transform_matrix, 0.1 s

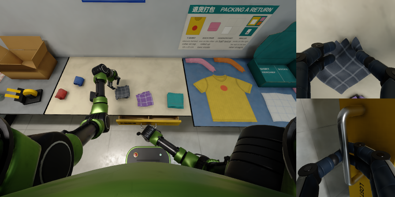R 334 -4 712, 64 0 -77, 77 -1 64, 0, tips 0 -5 144, 12 3 145, -12 3 145. L 647 271 857, -5 3 -100, 80 -59 -6, 32, tips 0 25 145, 12 -24 147, -12 -24 146. Base. Head 0 62. Camera 99 1 1665, 47 0 -88, 0 -100 0
right matrix: 0.008 0.772 0.636 0.334 1.000 -0.007 -0.004 -0.004 0.001 0.636 -0.772 0.712; gripper: 0.000; thumb: 0.000 -0.005 0.144; index: 0.012 0.003 0.145; middle: -0.012 0.003 0.145
left matrix: 0.592 0.804 -0.050 0.647 0.806 -0.591 0.032 0.271 -0.004 -0.060 -0.998 0.857; gripper: 0.032; thumb: 0.000 0.025 0.145; index: 0.012 -0.024 0.147; middle: -0.012 -0.024 0.146
base: 0.000 0.000 0.000
head: 0.000 1.084

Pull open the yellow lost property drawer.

right matrix: 0.008 0.778 0.628 0.324 1.000 -0.006 -0.004 -0.005 0.000 0.629 -0.778 0.714; thumb: 0.000 0.011 0.135; index: 0.012 -0.009 0.139; middle: -0.012 -0.007 0.140
left matrix: 0.592 0.804 -0.050 0.646 0.806 -0.591 0.033 0.270 -0.003 -0.060 -0.998 0.857
head: 0.003 1.083
